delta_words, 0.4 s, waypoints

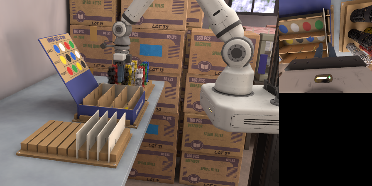R -72 332 1361, -1 100 0, 19 0 98, 19. Base. Camera 447, 1 28 96, 100 -4 0

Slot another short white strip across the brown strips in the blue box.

R left 11 up 37 near 66 cw 13 open 3 B500500500
